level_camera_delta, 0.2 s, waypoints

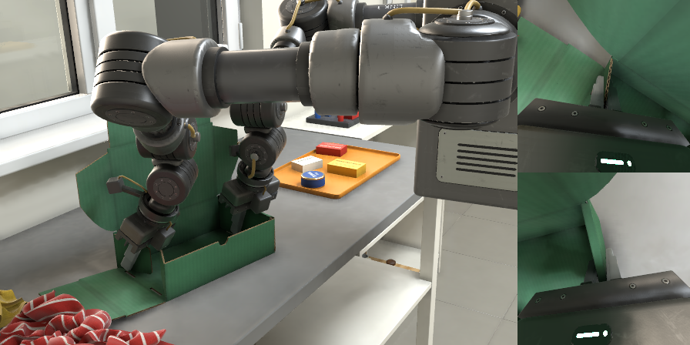R -59 523 1134, -26 92 29, 75 0 66, 10. L -257 525 1006, -48 85 22, 46 3 89, 3. Base. Camera 547, -1 34 94, 100 4 0

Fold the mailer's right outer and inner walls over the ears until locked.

R493509506505501504497 L500510500498501500497 B500500500
